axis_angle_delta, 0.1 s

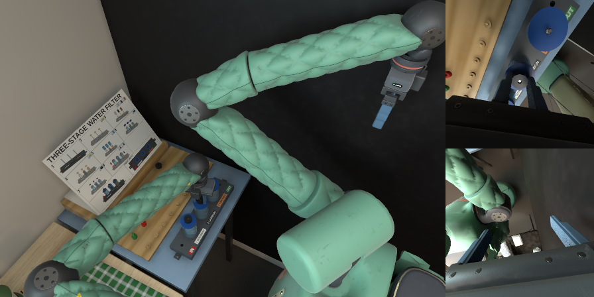R 102 -365 1523, 0 0 -100, 0 -100 0, 110. L 544 -167 1012, 1 0 -100, -95 -31 -1, 27. Base. Camera 133 316 2059, 34 -54 -77, -86 -51 -2

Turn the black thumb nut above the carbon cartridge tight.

right position: 0.0 0.0 0.0; rotation: -0.66 -0.75 -0.02 0.1
left position: 0.0 0.0 0.0; rotation: 0.01 0.02 1.00 3.9; gripper: 2.2
base: 0.0 0.0 0.0
